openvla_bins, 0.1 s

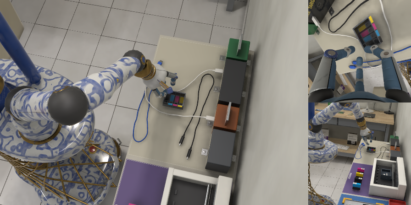R 47 -64 1386, 44 26 86, -87 36 34, 27, tips 0 -22 146, 19 11 147, -19 11 147. Base. Camera 1303, -4 -43 -90

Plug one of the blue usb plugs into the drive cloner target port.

126 125 129 128 127 113 50 128 128 128 128 128 128 128 128 128 128 128 128
